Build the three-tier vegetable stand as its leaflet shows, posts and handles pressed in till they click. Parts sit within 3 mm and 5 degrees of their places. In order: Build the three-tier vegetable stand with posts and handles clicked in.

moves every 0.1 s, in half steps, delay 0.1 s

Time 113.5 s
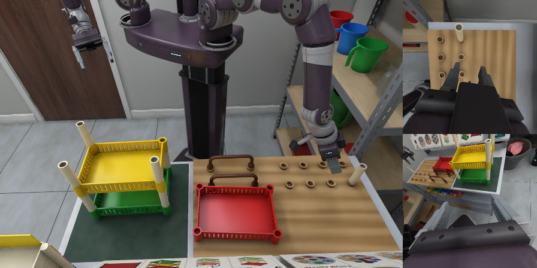C545 R402617461539559429409510459094e384515504 L605660370547588491484499401046e558547399

L598524525500484498500
L579518521500488498500
L556510516500492498500
L529502507
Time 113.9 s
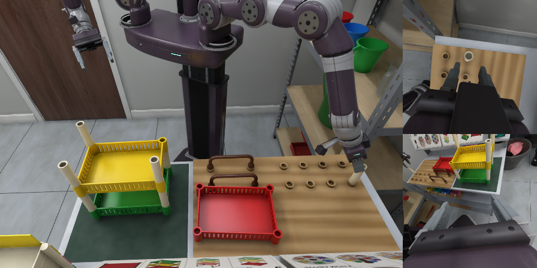C545 R402617461538559429409510459094e384515504 L625665375548588497496499400046e569557403

L508500501
L500498500
hold
hold
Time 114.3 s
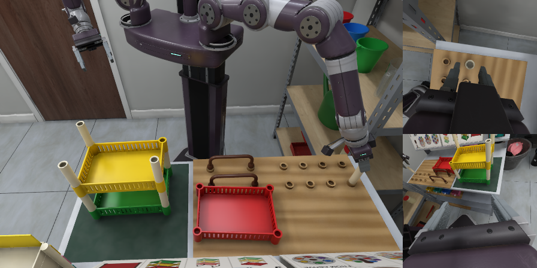C545 R402618461538559429409510459094e384515504 L629666375549587498498499400046e570559404

hold
hold
L496496500
hold
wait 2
